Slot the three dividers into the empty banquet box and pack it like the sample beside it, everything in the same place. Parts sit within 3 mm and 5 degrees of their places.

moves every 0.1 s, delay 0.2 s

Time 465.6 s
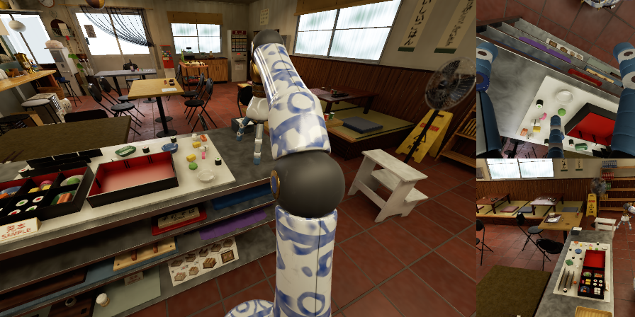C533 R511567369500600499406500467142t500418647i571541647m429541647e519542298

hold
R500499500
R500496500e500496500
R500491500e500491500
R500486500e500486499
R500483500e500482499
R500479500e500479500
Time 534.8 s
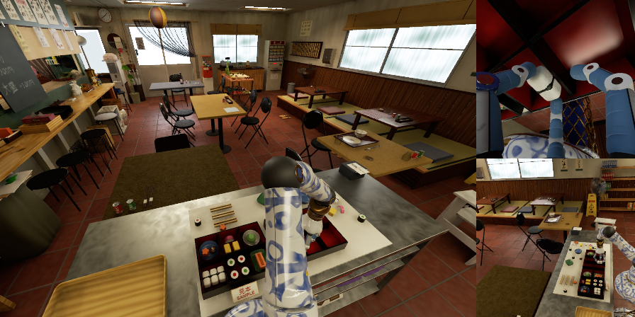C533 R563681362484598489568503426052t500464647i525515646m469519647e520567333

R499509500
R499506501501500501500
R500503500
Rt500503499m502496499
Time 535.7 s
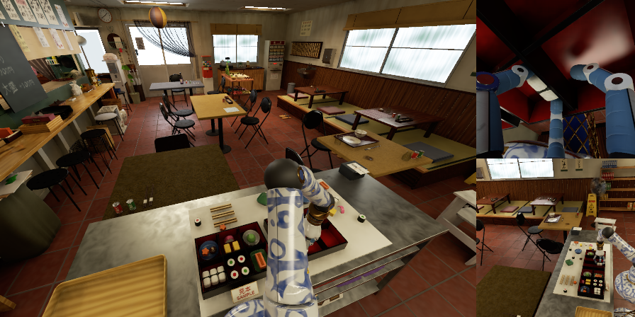C533 R562687362482598490567505426053t500463647i525515646m468520647e523571336

Rt500497500i506503500m497501500
Rt500498500i508504501m498500500
hold
hold
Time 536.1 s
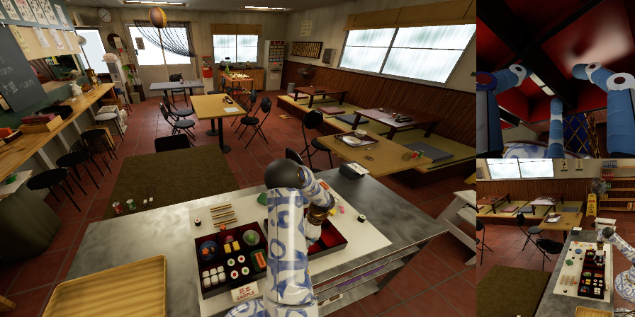C533 R562687362482598490567505426060t500460647i529517646m466521647e523571336

Ri502501500
hold
hold
R500487500
R496474502500499499500
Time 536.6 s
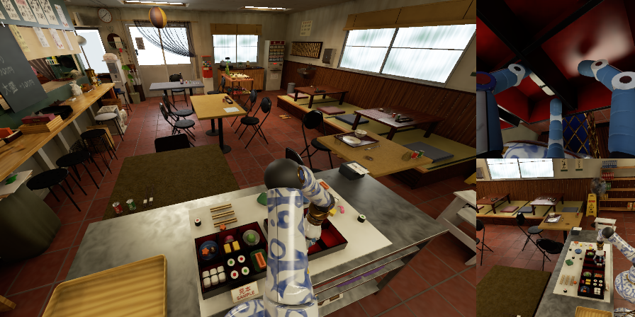C533 R562687362482598490567505426065t500460647i535520647m465521647e523571336

R479471507504496498500
R461475512507493496500t500503500i497499500m502498500
R450484516509491494500t500505500i495498500m504497500
R445493518510490494500t500505500m504497500
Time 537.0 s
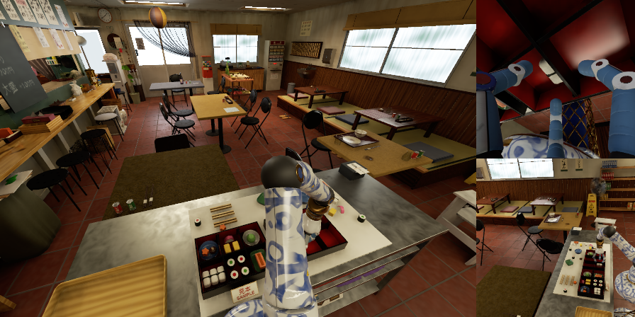C533 R559678363484598492569505428065t500460647i535520647m465521647e519565331

R442499519510489493500t500505500i495497500m505497500
R442500518510489493500t500505500i496497500m505497500
R442500518510489492500t500504499i495497499m505497499
R443500519510489492500t500502500i498499500m502499500
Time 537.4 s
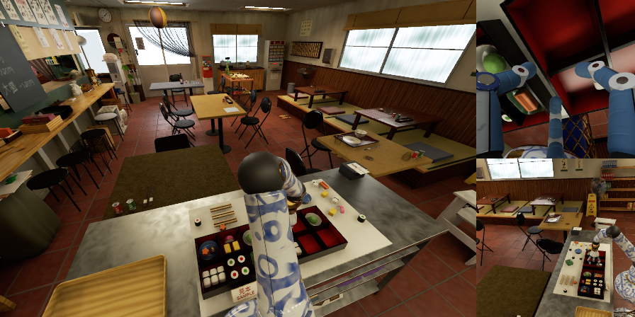C533 R533674372495600506581507441053t500466647i530517647m470517647e501556318

R442500519510489492500
R442500518510490491500
R442500518509490491500
R442501519509489491500
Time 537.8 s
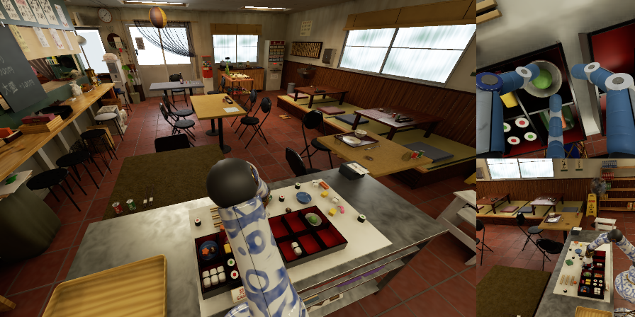C533 R512674379504598518589505454047t500469646i527516647m473516647e490556313

R443501519508489490500
R443500518508490489500
R442500518508490489500
R442501519508490489500
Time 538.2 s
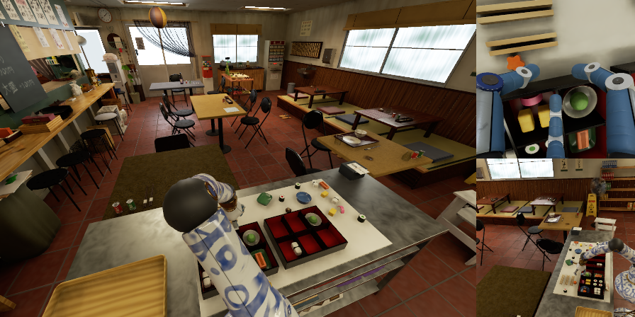C533 R488675387514594532595496469047t500469647i527516647m473516647e471564305

R443501519508490489500
R443501518508491488500
R445502518508491488500
R449504517507492489500
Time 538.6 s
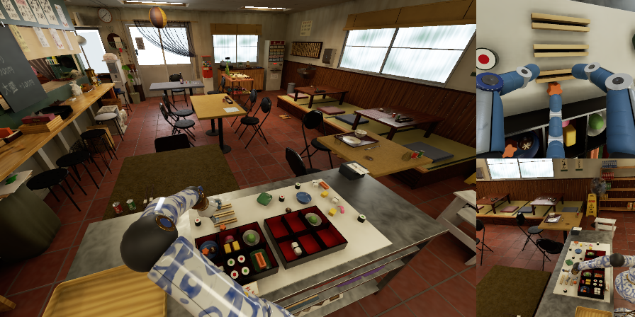C533 R460675397525585546597481483047t500469647i527516647m473516647e449585296

R464511512504494493500
R480516506502496496500
R493512503
R499504501501500500500
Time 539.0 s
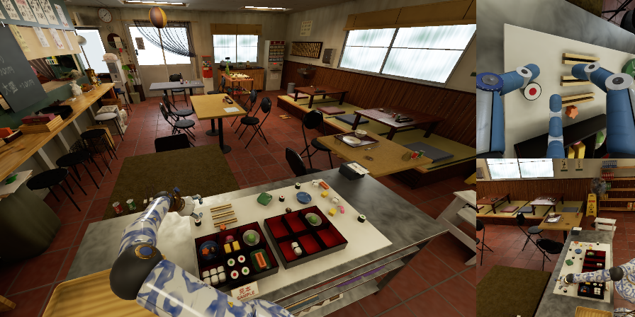C533 R443677402531578554595469490047t500469647i527516647m473516647e444599295

hold
hold
hold
hold
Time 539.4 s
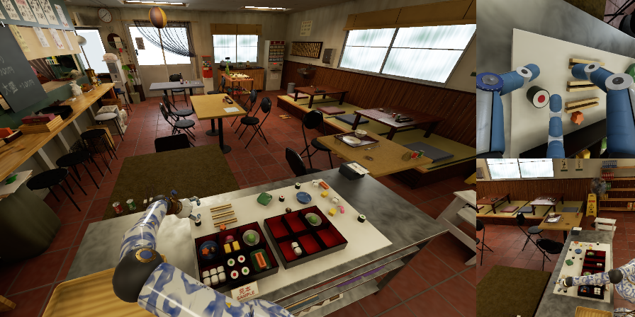C533 R441680403532577556594468491047t500469647i527516647m473516647e443603296

R506497491500499500500
R512496482
R510506483501499500500
R506519491
R502521497
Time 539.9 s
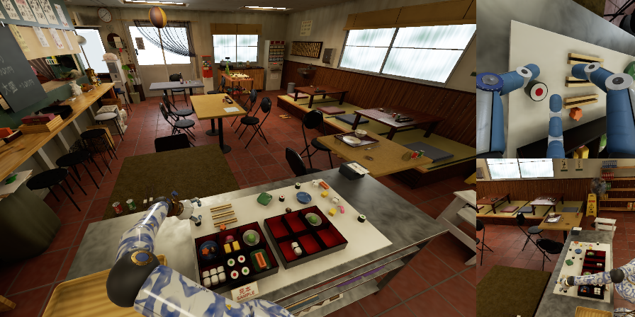C533 R443679400531577556594468492047t500469647i527516647m473516647e443599292

R501515499
R500508499
hold
hold
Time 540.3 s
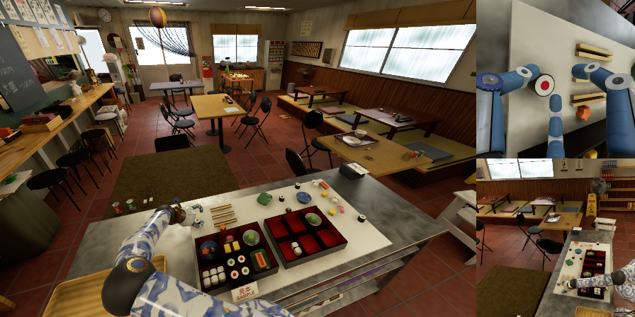C533 R445687397531576557594468492047t500469647i527516647m473516647e441603290

Rt500503500i497498500m503498500
Rt500505500i496497500m505497500
Rt500505500i496497500
Rt500505500i495497500m505497500
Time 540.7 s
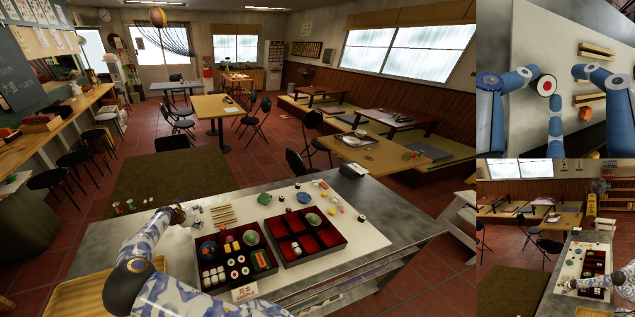C533 R445687397531576557594468492042t500471647i525515647m475515647e441603290

Rt500501500i499499500m501499500
Rt500503499i496498498m505497498
hold
Rt500505499i496498499m505497498
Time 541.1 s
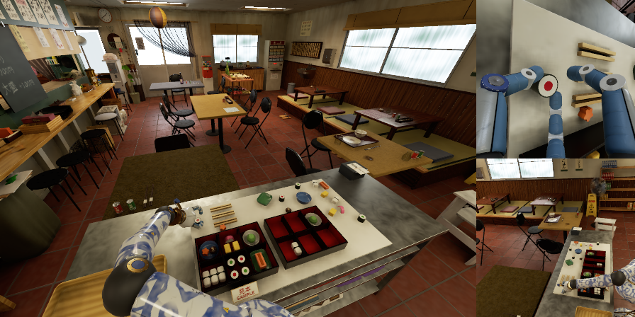C533 R445687397531576557594468492036t500474647i522512647m477513647e441603290

hold
Rt500504499m503496499
hold
R500498500
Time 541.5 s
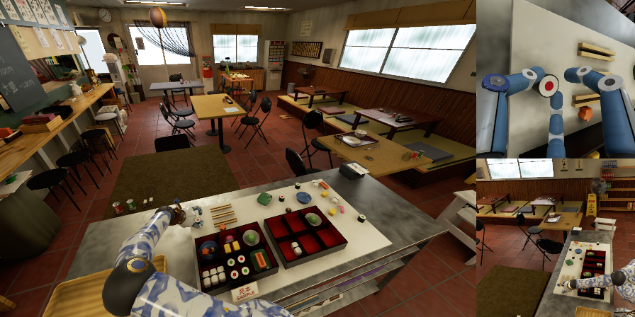C533 R445687397531576557594468492030t500476647i518510645m479513646e441603290

R500489500
R502478500
R511466498
R523460496
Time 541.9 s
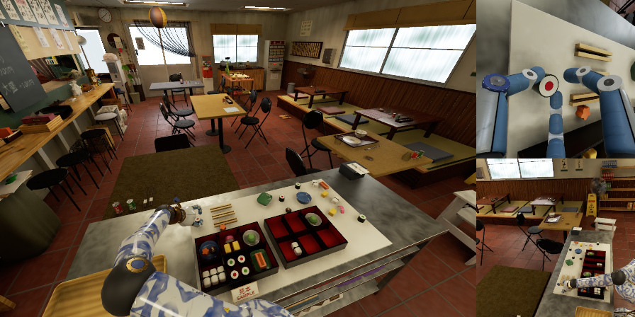C533 R445684397531576557594468492030t500476647i518510645m479513646e442602290

R541469493
R556484490500501500500
R562495489
R563500489
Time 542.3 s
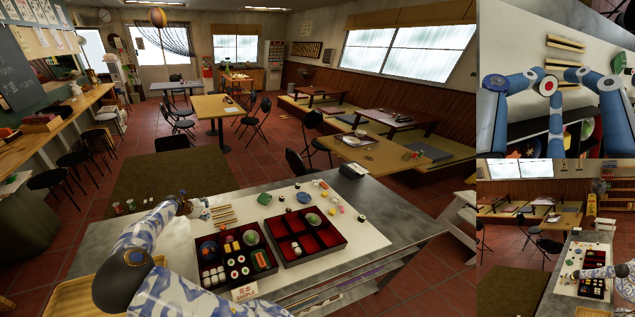C533 R458671395530577557595468492030t500476647i518510645m479513646e445588287

R564501489499501499500
R564501489
R563501489
R563501489500501500500
